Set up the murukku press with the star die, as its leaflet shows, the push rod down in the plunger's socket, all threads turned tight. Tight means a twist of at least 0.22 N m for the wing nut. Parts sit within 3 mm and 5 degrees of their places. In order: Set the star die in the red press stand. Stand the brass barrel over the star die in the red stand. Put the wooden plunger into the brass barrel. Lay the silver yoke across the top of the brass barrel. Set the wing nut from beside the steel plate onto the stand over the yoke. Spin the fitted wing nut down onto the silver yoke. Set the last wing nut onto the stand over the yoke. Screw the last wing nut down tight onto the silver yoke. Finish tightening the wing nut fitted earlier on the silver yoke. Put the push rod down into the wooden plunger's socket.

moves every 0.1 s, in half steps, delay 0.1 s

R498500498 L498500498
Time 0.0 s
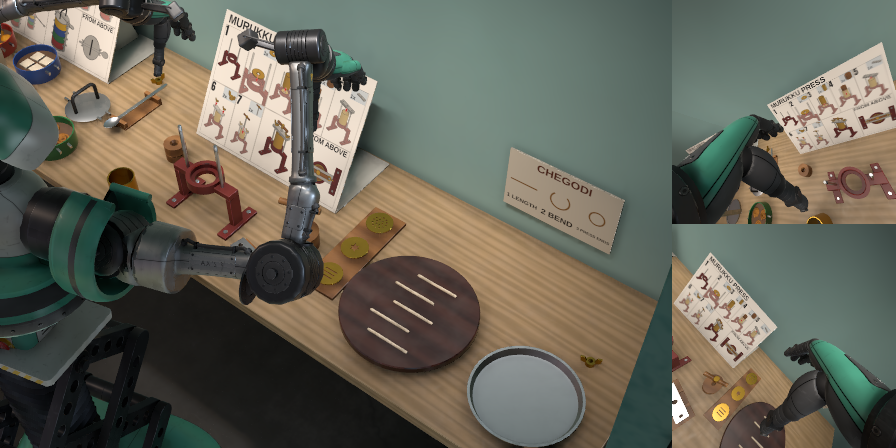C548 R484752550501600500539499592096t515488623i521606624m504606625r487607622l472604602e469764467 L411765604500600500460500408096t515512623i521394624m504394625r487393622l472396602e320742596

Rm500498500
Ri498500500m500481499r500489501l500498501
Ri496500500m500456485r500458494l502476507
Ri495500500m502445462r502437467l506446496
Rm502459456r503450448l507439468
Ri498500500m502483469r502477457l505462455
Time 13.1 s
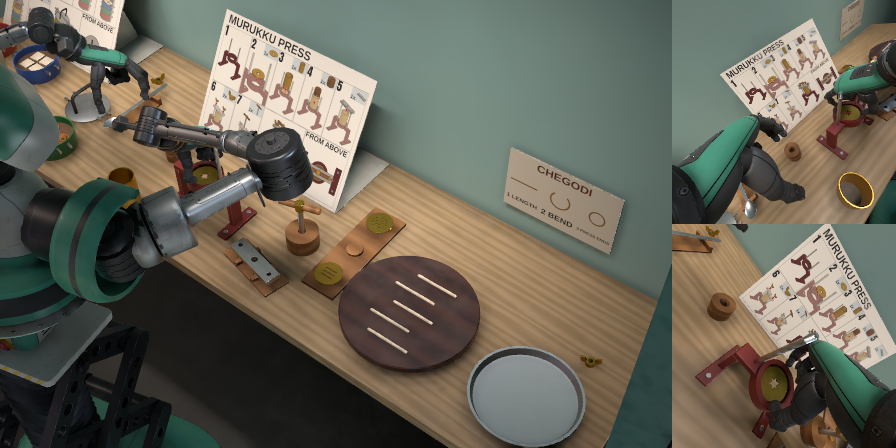C548 R417830593515599493545500589039t515510618i515583618m506545563r490542556l478542551e465762522 L375810621513596474410500457078t515499625i524407626m506407625r490460566l479461560e266780598

R498494498t500498501i500502502m500498507l501498505 L494528454513536504500t500493500i500504500m500504500r500500499l500500499
R498476498i500502500m500499507r500499507l501499503 L494526454511536504500t500505499i500499499m500498500r500500502l500500501
R498454498i500501500m500500506l501498504 L494526454511534504500r500500501
R498430498r500499505e497468491 L492526454514534502500
R498412498t499499500r500500502 L492526454514534500500i500499500
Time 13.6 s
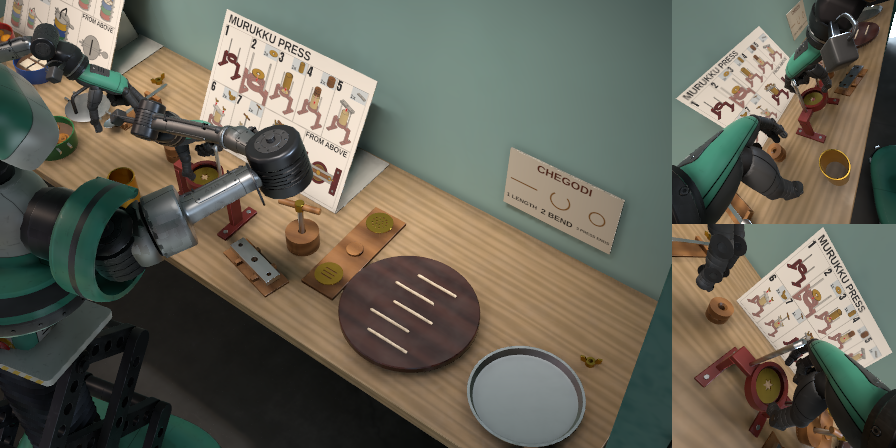C548 R417823592515599492545500589042t516508620i515586620m506543573r490540564l479539557e465758520 L373817610502599483401500487074t515497625i524409625m506408625r490460566l478461559e265782598

R500398498r500500501l500500502 L492526454514534500500
R507396495500500502500t500499500 L492528454512534500500t500501500
R525404482503500509500 L491526456513534498500
R546418467507500515500e526496417 L491524458513532498500
R570452449511500520500 L494520464511526498500
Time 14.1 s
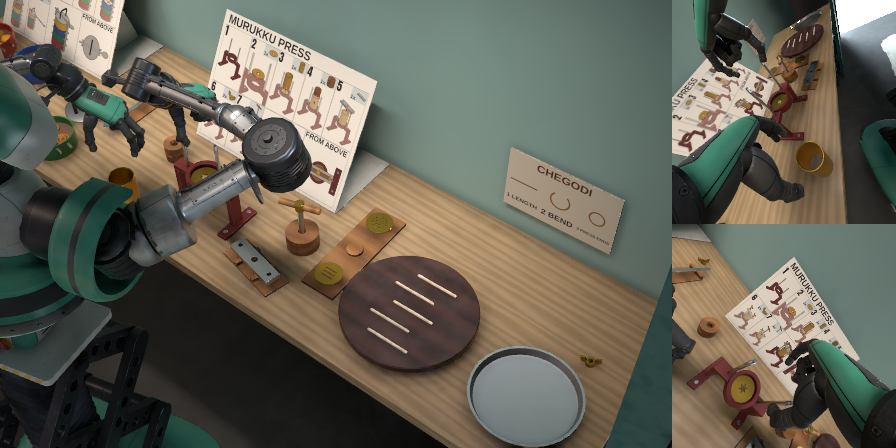C548 R419801591513599493545500589043t515507620i515587620m506543574r490540566l478539559e466752514 L371823601499600494401500514076t515499624i524408625m506407625r490460566l478461560e264784597

R585486440514500525500 L495514473507520497500
R592512435514500527500 L497506483504512499500
R592522435513500529500
R590528434513500529500 L500500498
R590528434514502527500
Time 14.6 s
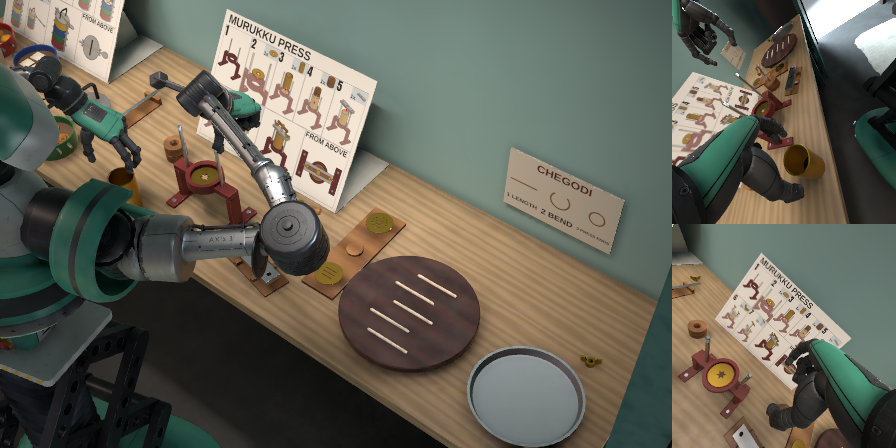C548 R439797578491600504545500590043t515507620i515587620m506543574r490540566l478539560e472766478 L370826595500600500404500529076t515499624i524408625m506407625r490460566l478461560e263786596

R590526436514502527500
R588524438514500527500
R574520450510500522500e464534439
R553516462507500515500e479524470
R528508480
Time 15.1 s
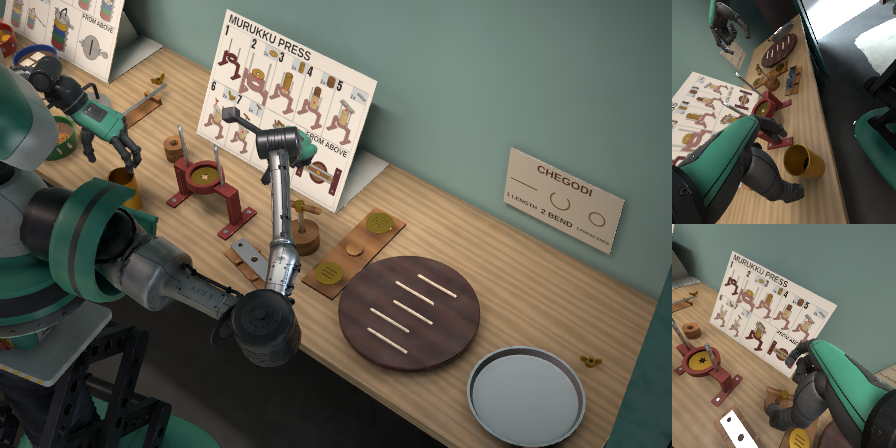C548 R460803563468593516545500589043t515507620i515587620m506543574r490540566l478539560e461779449 L370826595500600500404500529076t515499624i524408625m506407625r490460566l478461560e264786596

hold
R498500498
hold
L498500498
hold
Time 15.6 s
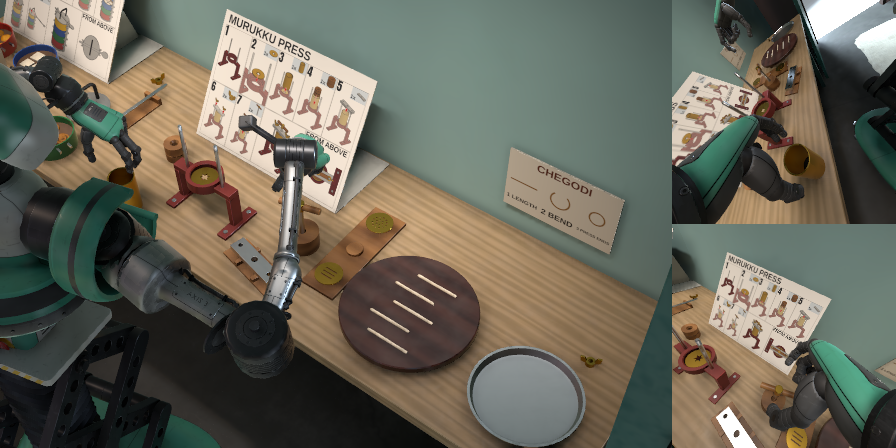C548 R463804561465592517545500589043t515507620i515587620m506543574r490540566l478539560e460781447 L370826595500600500404500529076t515499624i524408625m506407625r490460566l478461560e264786596

L503512496
L509534493
L511552494
L507560497e512518502
L502556498
L498544498
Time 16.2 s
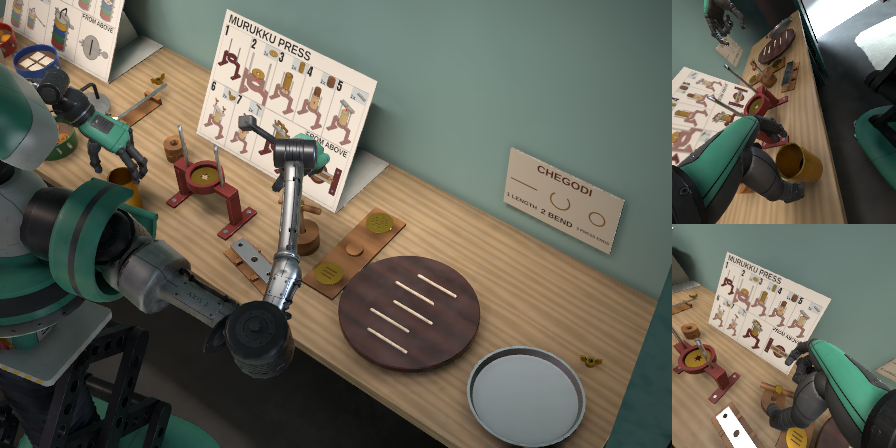C548 R463804561465592517545500589043t515507620i515587620m506543574r490540566l478539560e460781447 L372835595500600500404500529076t515499624i524408625m506407625r490460566l478461560e265789596

L498528498
L498514498
hold
hold
hold
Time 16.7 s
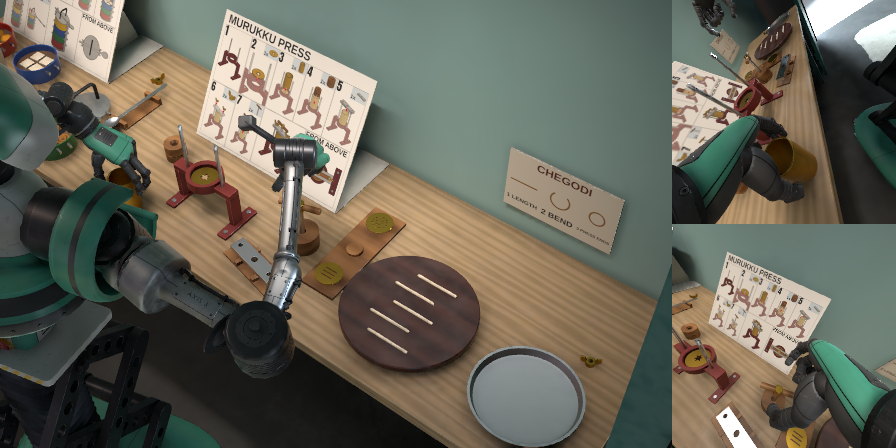C548 R463804561465592517545500589043t515507620i515587620m506543574r490540566l478539560e460781447 L372842595500600500404500529076t515499624i524408625m506407625r490460566l478461560e265791596

Lt500495500i500506500m500506500
Lt500489500i500512500m500511500
Lt500488500i500512500m500512500
Lt500489500i500505500m500510500
Lt500497500i499500500m501500500
Lt500497500i500503500m500502500
Lt501486498i499509499m500508498r500499498l501500498
Lt501475496i499514499m499514497r500500497
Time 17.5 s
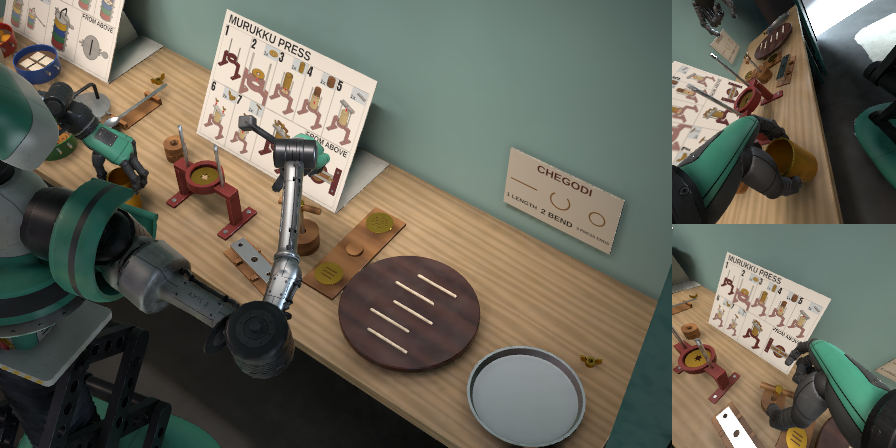C548 R463804561465592517545500589043t515507620i515587620m506543574r490540566l478539560e460781447 L372842595500600500404500529053t515487625i524419625m506418626r490460565l479461559e265791596

Lt501473494i499515498m500515496r500500497l501499497
Lt501471494i499516498m500516496r500500497
Lr500500497l501500498
Lt502473494r500500497l500500498
Lt502474495i498513498m500514497r500500497l500500498
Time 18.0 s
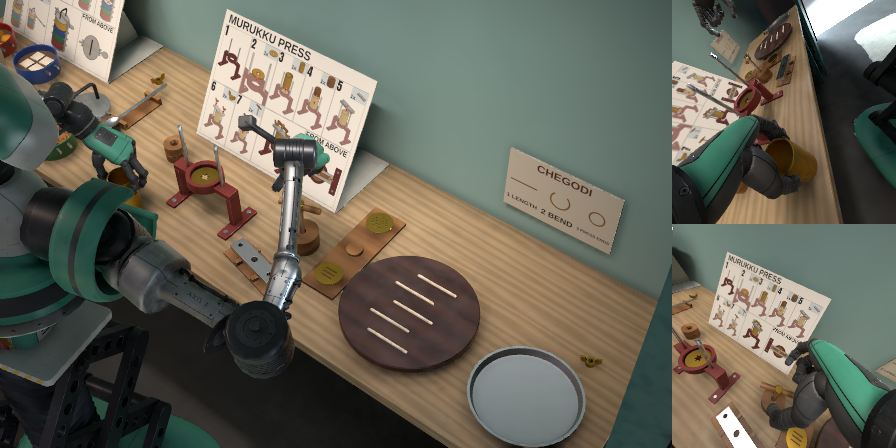C548 R463804561465592517545500589043t515507620i515587620m506543574r490540566l478539560e460781447 L372842595500600500404500529051t515486624i524421625m506419625r490460561l479460556e265791596

Lt502477496i498512498m500513497l500500498
Lt502479496i498511498m500512497r500499497l500499498
Lt502480497m500511498l500499498
Lt501481497i499510499l500499498
Lr500499499
L498488498t501480497l500499499
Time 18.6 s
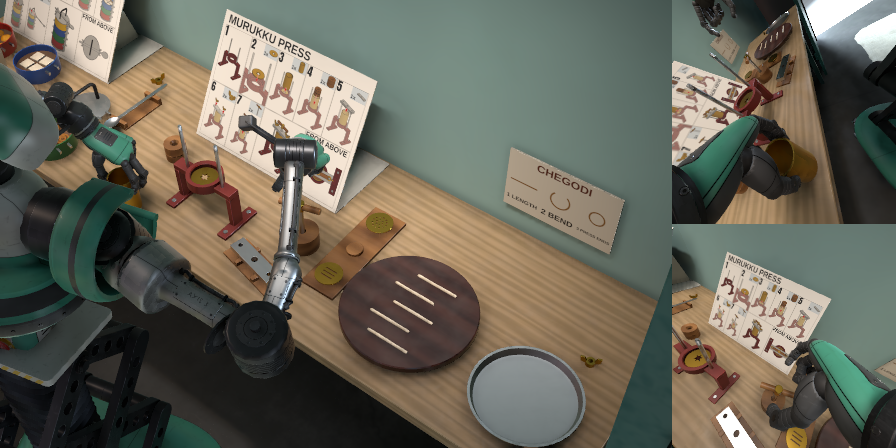C548 R463804561465592517545500589043t515507620i515587620m506543574r490540566l478539560e460781447 L372842595500600500404500529052t515487624i524421625m506419625r490459557l478459552e265791596

L498468498
L501436496500498500500r499499499
L503406494500496500500
L505398483500488500500
L512404468500476500500e510462512
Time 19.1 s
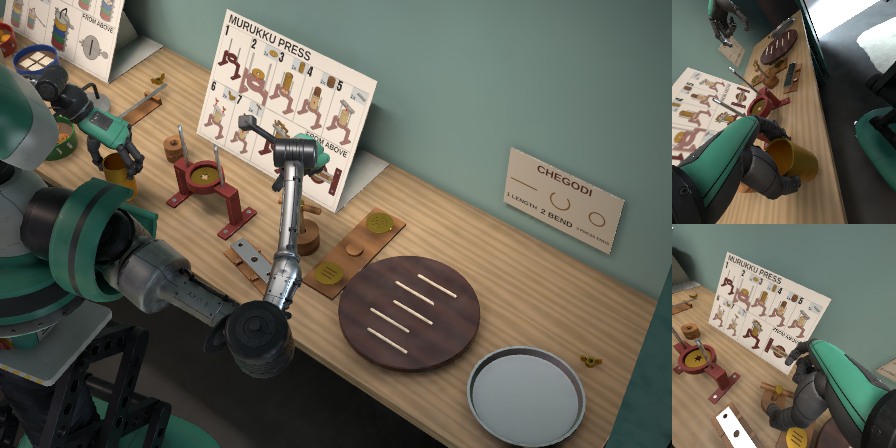C548 R463804561465592517545500589043t515507620i515587620m506543574r490540566l478539560e460781447 L372828594500600500404500527052t515487624i524421626m506419626r490458556l478458551e265787597

L516418454500466500500
L517428446500460500500
L519436448500458500500
L524434453500458498500
L531434463500458500500
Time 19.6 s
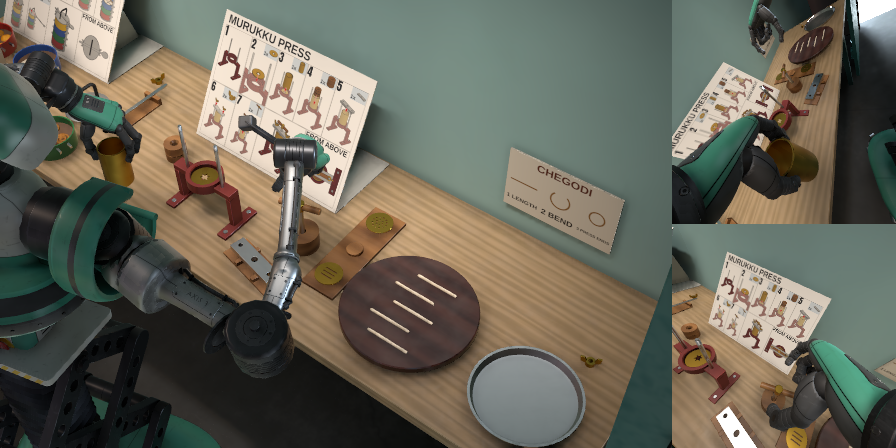C548 R463804561465592517545500589043t515507620i515587620m506543574r490540566l478539560e460780447 L376809583500600500400500496052t515487624i524421626m506419626r490458556l478458551e269779600

L537436472500458500500
L547436484500458500500t501481498r500499500
L556436493500460500500e589448515
L566436505500460500500e592444508
L574436519502458500500t502480497e595448500
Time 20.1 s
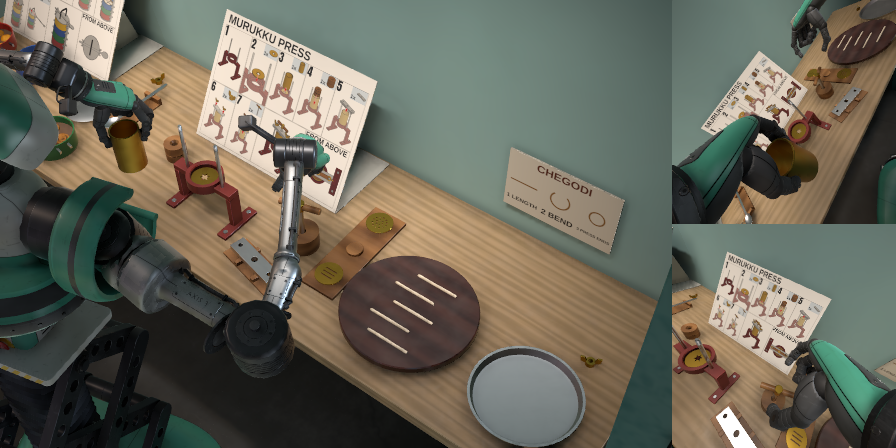C548 R463804561465592517545500589043t515507620i515587620m506543574r490540566l478539560e460781447 L388793579500600500408500460052t515487625i524421626m506420626r490457556l478458551e288767605

R499500496502500500500 L580436528502458500500e595450492
R499500496 L585438535500458500500e594448482
L587450537500460498500
L587474539502460498500
L570520532502468498500
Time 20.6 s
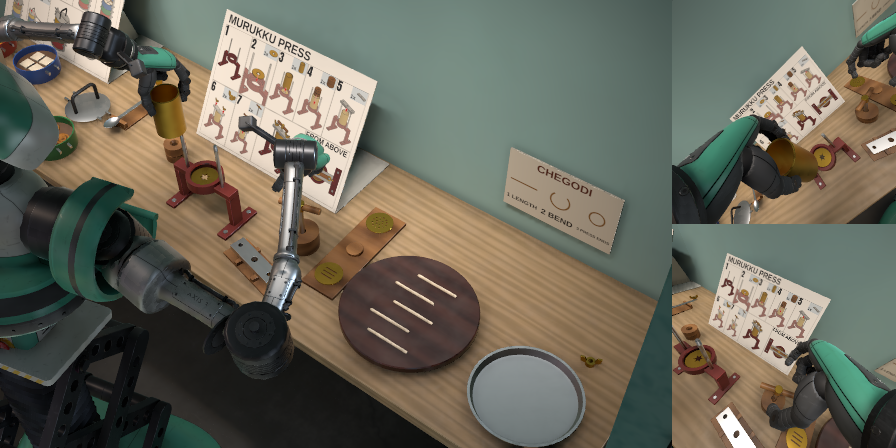C548 R463804561465592518545500589043t515507620i515587620m506543574r490540566l478539560e459781447 L410779587500600499429499430052t516487625i524421626m506420626r490457556l478458551e313754602

L541570519502480498500
L515606507
L500618500e496552513
L496604497500500500500e494546511
L496580497e497538508
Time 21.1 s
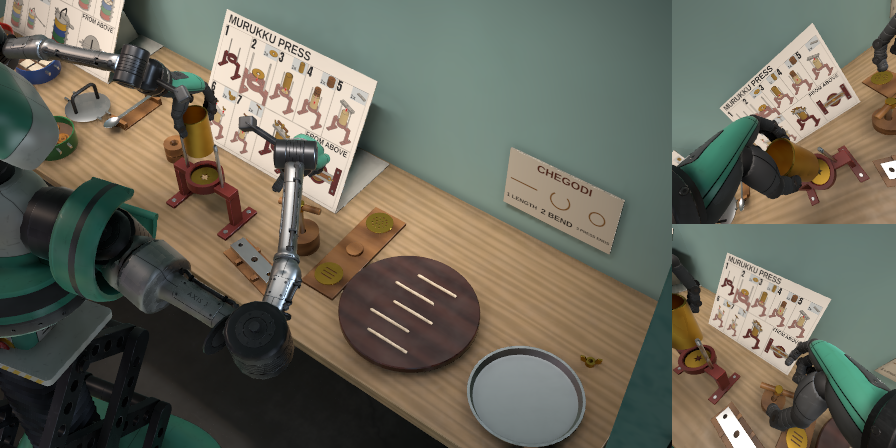C548 R463804561465592518545500589043t515507620i515587620m506543574r490540566l478539560e459781447 L418803591500600500438500421052t516487625i524421626m506420626r490457556l478458551e322762602

L496552497e499526504
hold
R498500498 Lt500480497
L498496498
hold
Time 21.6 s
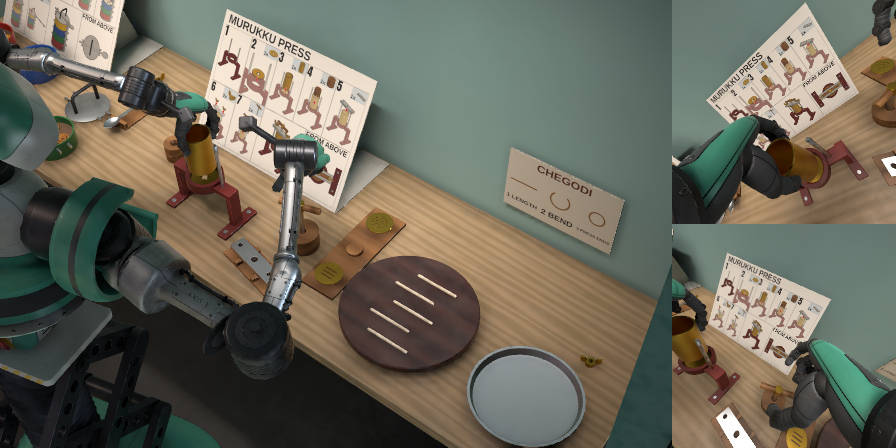C548 R463804561465592518545500589043t515507620i515587620m506543574r490540566l478539560e460781447 L418810591500600500438500421052t516487625i524421626m506420626r490457556l478458551e322765602

L500508498
L501526496
L499536496
L499534496
L498522498
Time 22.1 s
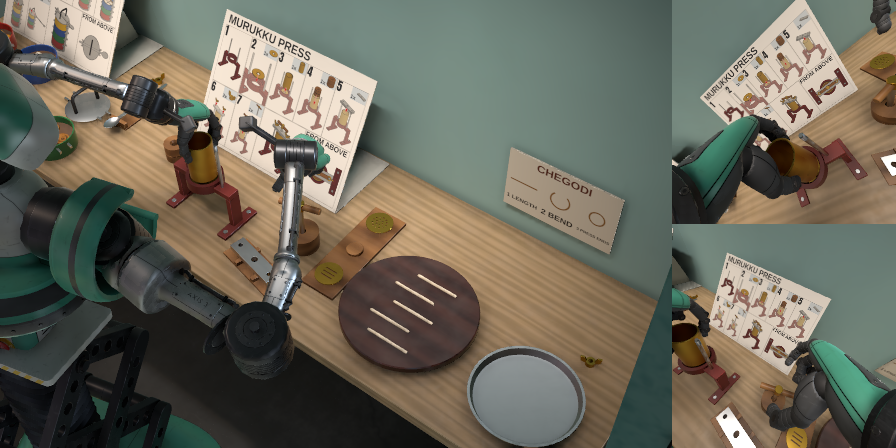C548 R464804561465592518545500589043t515507620i515587620m506543574r490540566l478539560e460781447 L418815591500600500438500421052t516487625i524421626m506420626r490457556l478458551e322767602

L498510498
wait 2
Lt500485498i499507499m500508498
Lt500495500i500502500m500503500
Lt500501500i500499500m500499500
Lt500501500i500499500m500499500
L498498498t500502500i500498500m500498500
Lt500502500i500498500m500498500
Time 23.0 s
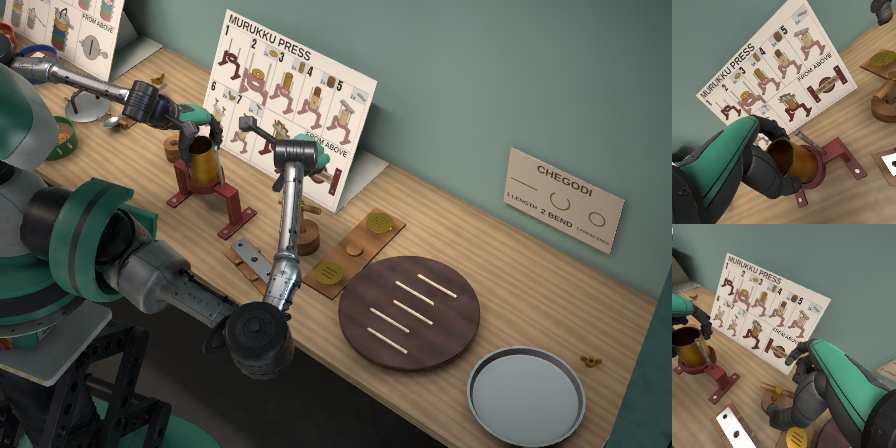C548 R463804561465592518545500589043t515507620i515587620m506543574r490540566l478539560e460781447 L418817591500600500438500421056t516489625i524419626m506418626r490457556l478458551e322769602

Lt500505500i500494500m500495500r500501501l500501501
Lt500507500i499491500m500492500r500500503l500500503
Lr500501504l500501504
L498496498r500503505l501503504
L498478498r500503504l501502505
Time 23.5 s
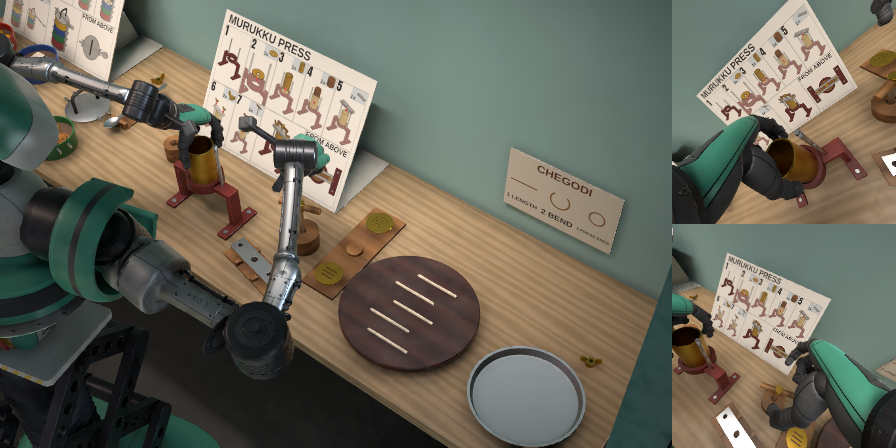C548 R463804561465592518545500589043t515507620i515587620m506543574r490540566l478539560e460781447 L418817591500600500438500421070t516496625i524411626m506410626r490458559l478459554e322769602

L498456498r500502504
L498432498r500500502e501466496
L498416502t499500500r500500502l501500502
L487414518500504500500
L475426538500508500500r500499502l500500501
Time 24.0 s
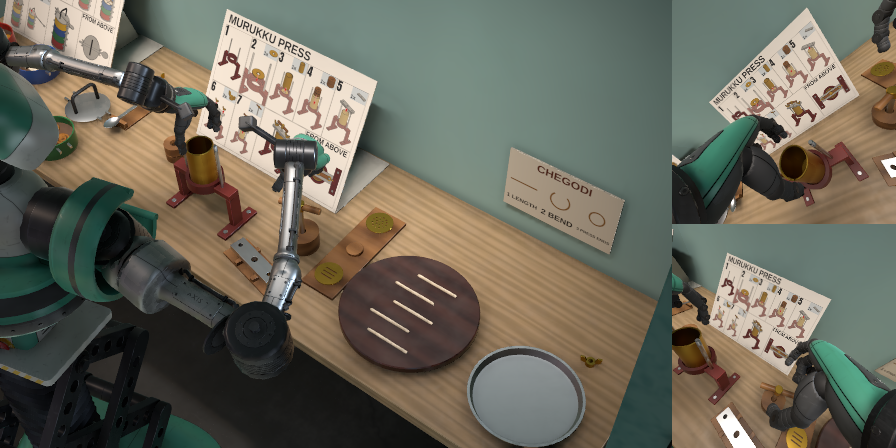C548 R463804561465592518545500589043t515507620i515587620m506543574r490540566l478539560e460781447 L418804591500600500438500421073t515497625i524410626m506409626r490460564l479461559e322762602

L459462562500514500500
L450500579500516500500
L444524588500518500500
L444530588500518500500e421532513
L447534584500518500500e432526507
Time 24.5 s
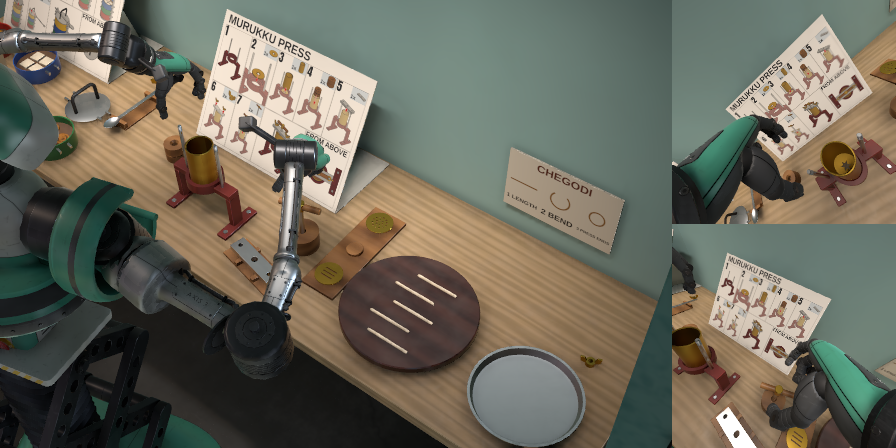C548 R463804561465592518545500589043t515507620i515587620m506543574r490540566l478539560e460781447 L408797608500600500430500429073t515497625i524410626m506409626r490460566l478461560e307763605

L450540581500518500500
L453554573500516500500
L459570564500514500500
L467584549500510500500
L476594532500506500500
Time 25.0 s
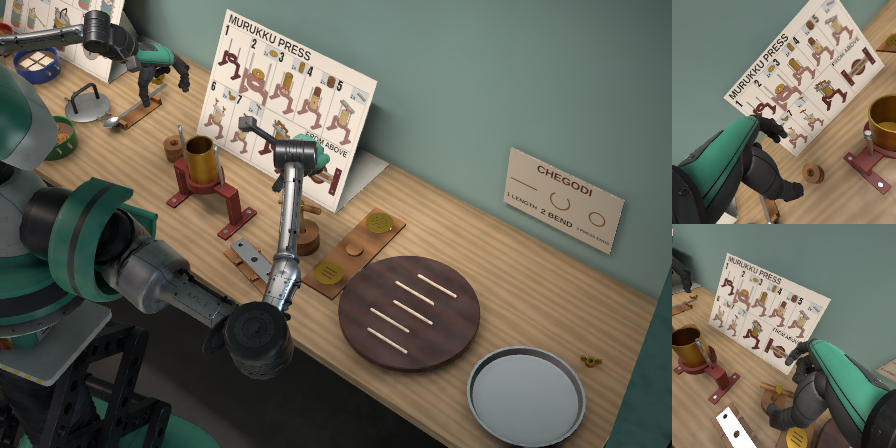C548 R463804561465592518545500589043t515507620i515587620m506543574r490540566l478539560e459781447 L396809628500600500420500440073t515497625i524410626m506409626r490460566l478461560e291772606

L487600516500504500500e492542497
L493598505e500538498
L498582500e504532499
L498562498
L500530498
